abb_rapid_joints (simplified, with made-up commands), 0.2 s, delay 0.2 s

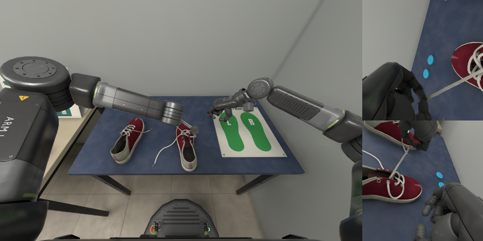R joints 79 53 -77 98 99 -59 -21, 485 -174 166, -8 4 -100, 47 88 0, 6, tips 18 32 106, 18 62 108, 6 44 74, -10 41 66, -21 39 59. L joints 104 18 -114 110 48 -79 70, 492 60 151, 18 43 -88, -92 39 1, 0, tips 18 -38 107, 19 -52 109, 7 -44 68, -10 -42 60, -22 -40 54. Torso joints 277. Base. Head 0 46. Camera 99 -1 604, 66 0 -75, 0 -100 0
T_ROB_R: MoveAbsJ [78.9,53.5,-77.0,98.5,98.8,-59.4,-20.5], v10, fine, tool0;
T_ROB_R: g_MoveTo 5.7;
T_ROB_R: Set_thumb [17.6,32.0,106.4];
T_ROB_R: Set_index [18.2,61.9,108.2];
T_ROB_R: Set_middle [6.2,43.6,74.0];
T_ROB_R: Set_ring [-9.5,40.5,66.0];
T_ROB_R: Set_little [-20.9,38.7,59.5];
T_ROB_L: MoveAbsJ [104.3,18.2,-114.3,109.8,48.0,-78.9,70.0], v10, fine, tool0;
T_ROB_L: g_MoveTo 0.0;
T_ROB_L: Set_thumb [17.6,-38.2,107.0];
T_ROB_L: Set_index [19.4,-51.5,108.6];
T_ROB_L: Set_middle [6.6,-44.3,67.5];
T_ROB_L: Set_ring [-10.1,-41.9,60.2];
T_ROB_L: Set_little [-21.7,-40.1,54.4];
Set_torso [277.0];
Set_base [0.0,0.0,0.0];
Set_head [0.0,45.8];

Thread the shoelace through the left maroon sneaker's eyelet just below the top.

T_ROB_R: MoveAbsJ [79.5,53.7,-76.7,98.8,99.0,-59.9,-20.3], v20, fine, tool0;
T_ROB_R: g_MoveTo 5.9;
T_ROB_R: Set_thumb [17.7,31.8,106.6];
T_ROB_R: Set_index [18.1,61.8,108.1];
T_ROB_R: Set_middle [6.6,43.6,73.4];
T_ROB_R: Set_ring [-9.6,39.8,65.7];
T_ROB_R: Set_little [-20.6,38.8,59.5];
T_ROB_L: MoveAbsJ [110.2,27.9,-115.2,108.9,50.2,-64.9,53.4], v200, fine, tool0;
T_ROB_L: Set_thumb [17.6,-42.3,104.9];
T_ROB_L: Set_index [20.0,-47.4,105.9];
T_ROB_L: Set_middle [6.6,-43.6,66.8];
T_ROB_L: Set_ring [-10.1,-40.9,60.2];
T_ROB_L: Set_little [-21.4,-40.3,54.0];
Set_torso [272.7];
